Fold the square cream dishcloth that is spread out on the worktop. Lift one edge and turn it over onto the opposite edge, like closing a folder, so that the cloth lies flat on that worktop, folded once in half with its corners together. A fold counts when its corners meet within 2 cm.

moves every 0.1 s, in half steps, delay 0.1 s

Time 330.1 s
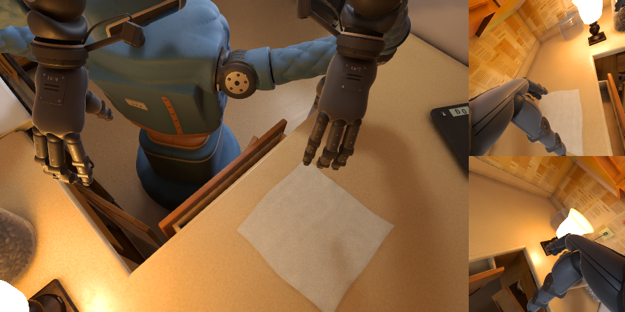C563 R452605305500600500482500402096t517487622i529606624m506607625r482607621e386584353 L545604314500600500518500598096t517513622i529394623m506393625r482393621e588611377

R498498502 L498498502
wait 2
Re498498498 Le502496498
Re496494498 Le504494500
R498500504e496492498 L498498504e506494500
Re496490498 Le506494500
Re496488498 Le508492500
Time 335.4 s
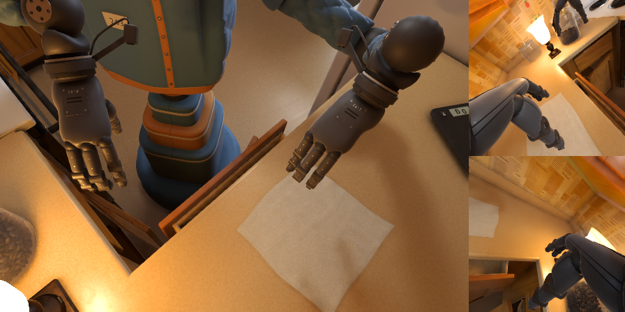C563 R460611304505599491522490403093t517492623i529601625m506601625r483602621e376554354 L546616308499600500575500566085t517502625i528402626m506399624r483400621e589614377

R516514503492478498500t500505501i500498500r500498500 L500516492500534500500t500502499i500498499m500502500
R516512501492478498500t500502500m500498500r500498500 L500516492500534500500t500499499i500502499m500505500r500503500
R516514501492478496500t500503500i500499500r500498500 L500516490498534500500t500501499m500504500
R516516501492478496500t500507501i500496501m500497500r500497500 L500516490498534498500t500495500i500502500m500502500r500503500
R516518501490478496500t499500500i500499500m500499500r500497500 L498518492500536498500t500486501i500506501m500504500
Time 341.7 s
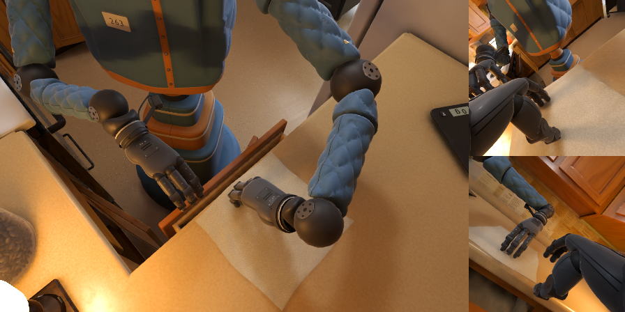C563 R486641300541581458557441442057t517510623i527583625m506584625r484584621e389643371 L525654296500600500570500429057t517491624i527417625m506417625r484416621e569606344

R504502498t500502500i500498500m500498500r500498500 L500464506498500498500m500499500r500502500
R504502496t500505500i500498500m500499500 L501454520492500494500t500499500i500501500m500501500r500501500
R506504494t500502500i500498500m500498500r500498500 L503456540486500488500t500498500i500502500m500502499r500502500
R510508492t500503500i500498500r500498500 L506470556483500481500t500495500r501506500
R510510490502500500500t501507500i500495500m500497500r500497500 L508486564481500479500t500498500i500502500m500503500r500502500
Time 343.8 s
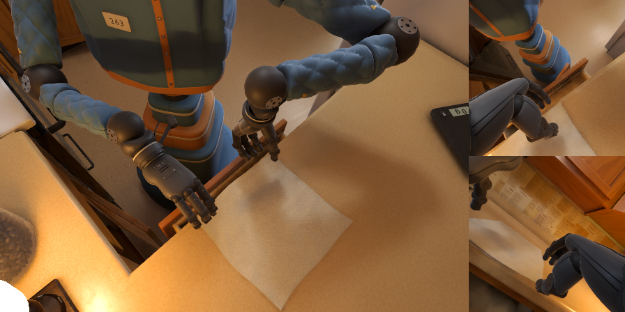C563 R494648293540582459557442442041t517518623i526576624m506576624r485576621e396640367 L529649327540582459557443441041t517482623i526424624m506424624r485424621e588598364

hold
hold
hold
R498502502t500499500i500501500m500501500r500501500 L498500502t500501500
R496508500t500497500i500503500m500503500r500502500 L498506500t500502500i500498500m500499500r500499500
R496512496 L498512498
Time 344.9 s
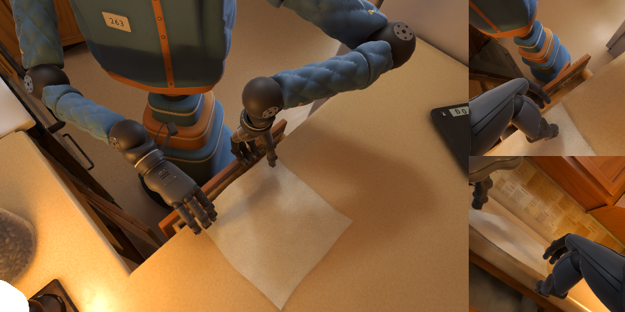C563 R494656292540582459557443441047t517515623i526578624m506579624r485579621e398643370 L529656326540582459557443441044t517483623i526423624m506423624r485423621e587601364

R498514502e508506508 L498514504
R498514502e506506506 L498512502
R498506502 L498506502
Rt500501500r500498500 Lt500499500i500501500m500501500r500501500
R498500504500500500500t501505500i500498500m500498500r500495500 Lt500495500r500505500
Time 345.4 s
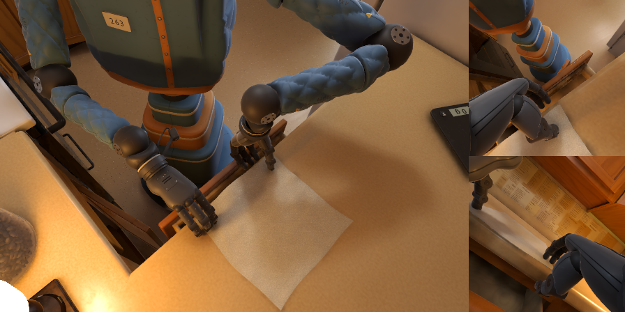C563 R494659292541582459557442442047t517515623i526579624m506580624r485579621e399645372 L529660326540582459557443441045t517484623i526423624m506423624r485423621e587602364

R496500504500500498500t500503500r500498500e504506508 L498498504t500490500i500504500m500502500
R496500504498500498500i500496500m500495500r500498500e506510512 L496496504498500498500t500496500m500503500r500502500
R496498506496500498500t500503500i500496500r500497500e504512514 L496496506t500493499m500502500r500502500
R494498508496500496500i500496500m500495500e504512514 L496496506t500493499i500503500m500502500r500503500
R494498508498500496500t500504500i500496500m500495500r500495500e504510514 L496494506500500498500t501491499i500503500m500502500r500504500
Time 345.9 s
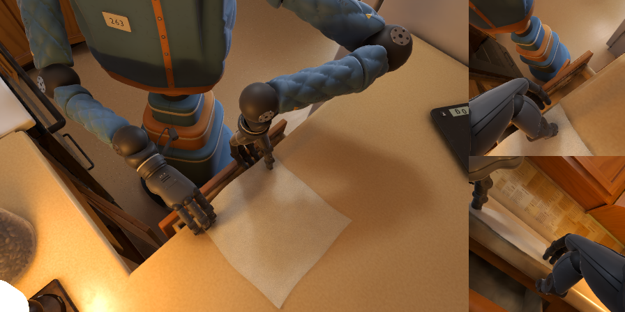C563 R493659292542580457556439443040t517520623i526576624m506577625r485574621e400648376 L528659326541581458557442442038t517481623i526426624m506426624r485428621e587602364

R494496506496500496500t500503500i500496500m500495500 L494494508498500498500t500500501i500501500r500502500
R494496506t500503500i500496500m500495500r500495500 Lt500498500i500504500m500504500r500504500
R494496506496500498500t500503500i500496500m500495500 L496496506498500498500t500497500m500504500
R494496506496500496500t500503500i500496500m500494500r500495500e504510512 L496494506t500496500m500504500r500505500
R494496506t500504500i500496500m500494500e504510512 L496494506t500496500i500504500m500504500r500504500
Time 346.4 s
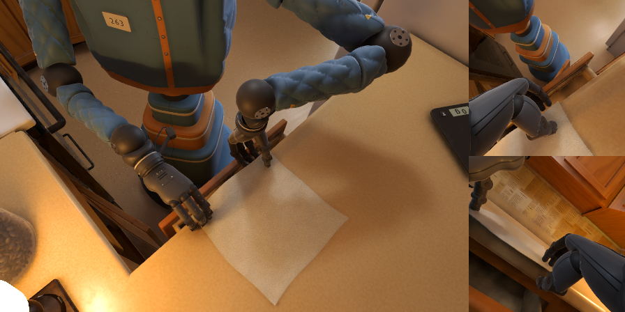C563 R492658293545577454554436446031t517524623i526570625m506572625r486568621e399650379 L527658327542580457556440443029t517476623i525431624m506431624r486433621e586602363

R496496506498500498500i500496500m500494499r500495500e500504506 L496492504t500494500m500504500r500505500e500494496
R496494504500500500500t500504500i500495500m500493499e498498498 L496492504502500502500t500496500i500504500m500504500
R498492504502500502500t500504500i500495500m500493499r500495500e496494492 L498492502504500504500t500494500i500504500m500504500r500505500
R500492504506500504500t500504500i500495500r500496500e497488484 L500490502506500506500m500504500
R500490502508500506500t500504500i500495500m500494500r500495500e497484480 L500488500506500506500t500496500i500504500m500504500r500505500
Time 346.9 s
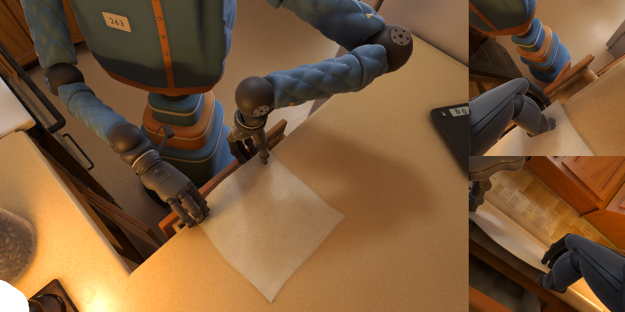C563 R491657294545576454554436445018t517530623i525564625m506565625r486561621e399650378 L527657328540582458557442441016t517469623i525437624m506437624r486440621e587600363

R500490500508500508500t500504500i500495500m500494500e497482476 L500490500508500506500t500496500i500504500m500504500r500505500
R500490500508500508500t500504500i500495500m500494500r500495500e495480476 L498492502508498508500t500496500i500504500m500505500r500505500
R500492502506500506500t500504500i500495500m500494499r500495500e495482478 L498492502506500506500t500496500i500504500m500505500r500505500
R498492502504500504500t500504500i500495500m500493499r500495500e495484482 L500494502504500502500t500496500i500504500m500505500r500505500
Rt500504500i499495500m500494500r500494500e496490490 Lt500496500i500504500m500505500r500505500
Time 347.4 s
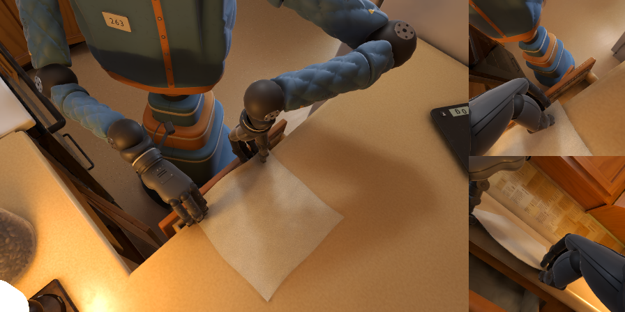C563 R492656294540582460558443441005t517535624i524556625m506558625r487554621e397645373 L527656328535587464560450438004t517464623i524442624m506444624r487447621e587599364

R498494502t500504500i499494500m500494500r500494500 L500496502500500502500t500496500i500504500m500505500r500501500
R500488502t500505500i499494499m500494499 L500486502502500504500t500496500i500504500m500499500
R500478502t500505500m500493499e490488486 L500474502506500506500t500496500i500505500m500499499
R498466502498500498500t500507499e483480477 L500468502510500508500t500495500i499506500
R496462502t501509497i499494498m500497498e481476475 L500464502512500510500t500493500i499507499
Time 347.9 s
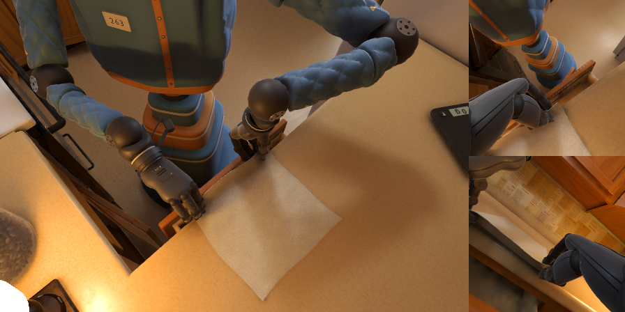C563 R492652294540583460558444441000t517538625i524552625m506550626r487548621e395643370 L527652328531589467562455436000t516461624i524446626m506445624r487449621e588598365

R496466502t502520492i499488495m500494496e485476479 L500466502510500508500t501490497m500503500r500502499
R498474504t504529487i499482492m500491495e489482484 L500474504506500506500t503479492i499514495m500507498r500503499
R498486504t504531486i498481492m500490495e494490492 Lt505470486i498520492m500510497r500504498
Re498496496 Lt505469485m500509496
R498496502498500498500 L498496502
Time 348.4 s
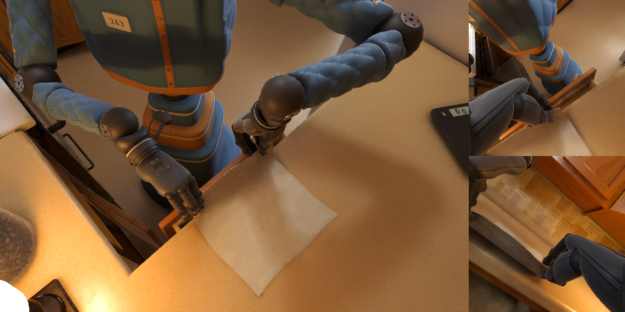C563 R491646294540582459557443441000t516539624i524550625m506550625r487547621e393639367 L527646328526593473565463434000t515460625i524448625m506448624r487451620e589596366

Lt506468485i498519491
R496498500500500500500
hold
R498498502 Lm500508496
R498492502 L500494502502500500500
